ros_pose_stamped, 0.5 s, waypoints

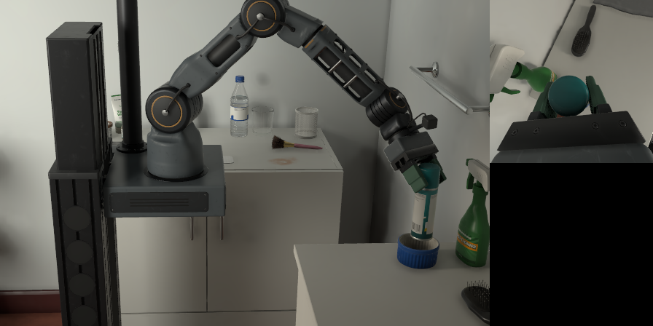R 604 -263 192, 38 -61 -69, -85 -53 0, 47. Camera 120 -1574 728, 7 93 -35, 100 -6 2
pose: {position: {x: 0.6040, y: -0.2628, z: 0.1925}, orientation: {x: 0.803, y: -0.448, z: 0.344, w: 0.191}}
gripper: {position: 0.0473}

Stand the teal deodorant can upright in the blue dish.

pose: {position: {x: 0.6041, y: -0.2626, z: 0.1513}, orientation: {x: 0.804, y: -0.446, z: 0.341, w: 0.194}}
gripper: {position: 0.0374}
